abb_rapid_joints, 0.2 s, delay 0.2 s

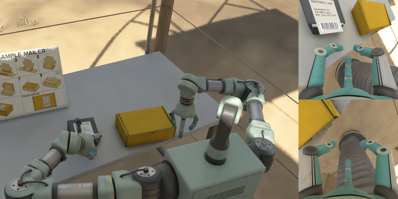R joints 89 36 -82 116 -128 123 12, 425 -145 136, -4 -3 -100, -91 -42 5, 67, tips 0 -42 146, 36 21 147, -36 21 147. L joints 73 78 -82 127 -107 43 -39, 459 247 118, 47 -57 -67, 7 -74 67, 30, tips 0 23 145, 20 -12 145, -20 -12 145. Torso joints 310. Base. Camera -630 634 1291, 69 -39 -62, -40 -91 12
T_ROB_R: MoveAbsJ [89.5,35.7,-81.6,115.6,-127.8,123.4,12.4], vmax, fine, tool0;
T_ROB_R: g_MoveTo 67.3;
T_ROB_R: Set_thumb [0.0,-41.7,146.4];
T_ROB_R: Set_index [36.2,20.8,146.5];
T_ROB_R: Set_middle [-35.8,20.8,146.6];
T_ROB_L: MoveAbsJ [72.7,78.3,-82.0,126.8,-107.2,43.2,-38.9], vmax, fine, tool0;
T_ROB_L: g_MoveTo 30.3;
T_ROB_L: Set_thumb [0.0,23.2,145.5];
T_ROB_L: Set_index [20.2,-11.7,145.3];
T_ROB_L: Set_middle [-19.8,-11.6,145.4];
Set_torso [310.2];
Set_base [0.0,0.0,0.0];

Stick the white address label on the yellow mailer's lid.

T_ROB_R: MoveAbsJ [89.5,35.7,-81.6,115.5,-127.8,123.4,12.4], vmax, fine, tool0;
T_ROB_R: g_MoveTo 67.6;
T_ROB_R: Set_thumb [0.0,-40.8,146.4];
T_ROB_R: Set_index [36.5,21.1,146.6];
T_ROB_R: Set_middle [-36.2,21.3,146.7];
T_ROB_L: MoveAbsJ [60.3,84.3,-80.3,120.9,-68.4,18.3,-87.4], vmax, fine, tool0;
T_ROB_L: g_MoveTo 35.3;
T_ROB_L: Set_thumb [0.0,25.7,147.0];
T_ROB_L: Set_index [22.6,-12.4,146.5];
T_ROB_L: Set_middle [-22.2,-13.1,146.7];
Set_base [-0.3,0.2,0.0];
